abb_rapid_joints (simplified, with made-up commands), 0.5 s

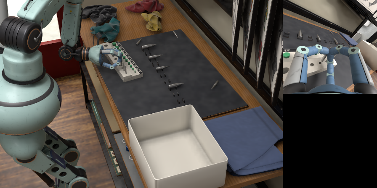R joints -46 66 127 75 -96 108, 387 111 103, 88 -47 -8, -48 -88 -4, 0, tips 0 -11 132, 6 3 132, -4 4 133. Torso joints 282. Base. Camera -45 -1430 1151, 25 74 -62, 94 -34 -3
MoveAbsJ [-45.9,66.0,126.6,75.0,-95.7,107.9], v10, fine, tool0;
g_MoveTo 0.0;
Set_thumb [0.0,-11.0,131.8];
Set_index [5.9,3.2,132.3];
Set_middle [-4.3,4.2,132.5];
Set_torso [281.6];
Set_base [0.0,0.0,0.0];

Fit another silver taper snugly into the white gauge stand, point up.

MoveAbsJ [-46.2,67.2,125.5,75.2,-95.4,108.4], v20, fine, tool0;
g_MoveTo 6.9;
Set_thumb [0.0,3.7,120.3];
Set_index [-12.9,-7.8,113.3];
Set_middle [14.3,-8.6,112.9];
Set_base [0.0,0.1,0.0];
